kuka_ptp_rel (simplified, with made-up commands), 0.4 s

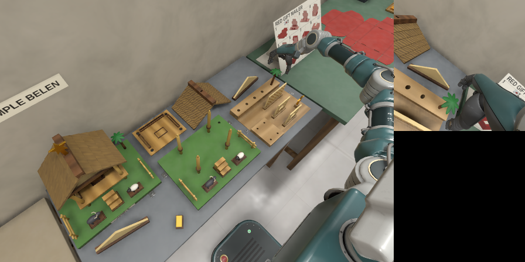R joints 74 74 -84 51 111 -47 -32, 557 -622 156, 0 0 -100, 100 -1 0, 83, tips 15 -3 124, 23 96 125, 6 96 125, -10 40 66, -21 39 60. Torso joints 739. Base. Camera 213 198 897, 39 -33 -86, -67 -74 -2

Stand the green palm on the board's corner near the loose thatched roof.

PTP_REL {A1 -2.66, A2 -0.76, A3 0.41, A4 -0.91, A5 1.72, A6 1.93, A7 -1.43}
GRIP(58.8)
SET_thumb({thumb_x -0.3, thumb_y 13.1, thumb_z 0.1})
SET_index({index_x 0.0, index_y -13.5, index_z 0.1})
SET_middle({middle_x 0.0, middle_y -13.1, middle_z 0.0})
